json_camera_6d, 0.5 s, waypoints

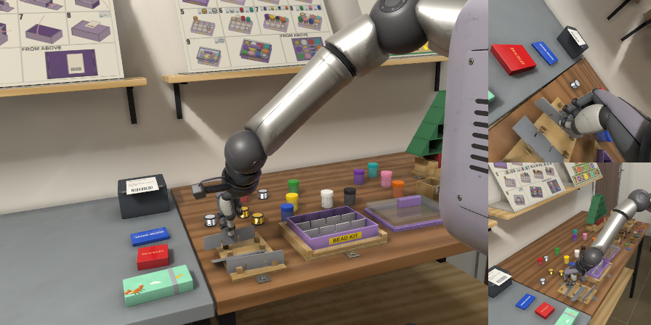R -28 132 740, 7 96 26, -32 -23 92, 0, tips 12 34 105, 21 44 106, 5 46 106, -9 35 51. Base. Camera 367, -7 -96 -26
{"arm": {"position": [-0.028, 0.132, 0.740], "rotation": [-0.946, 0.143, -0.293, -0.319, -0.226, 0.920], "gripper": 0.000, "thumb": [0.012, 0.034, 0.105], "index": [0.021, 0.044, 0.106], "middle": [0.005, 0.046, 0.106], "ring": [-0.009, 0.035, 0.051]}, "base": [0.000, 0.000, 0.000]}

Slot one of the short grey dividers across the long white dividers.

{"arm": {"position": [-0.001, 0.088, 0.733], "rotation": [-0.997, 0.076, -0.016, -0.035, -0.251, 0.967], "gripper": 0.000, "thumb": [0.013, 0.039, 0.103], "index": [0.020, 0.041, 0.105], "middle": [0.005, 0.043, 0.104], "ring": [-0.009, 0.034, 0.051]}, "base": [0.000, 0.000, 0.000]}
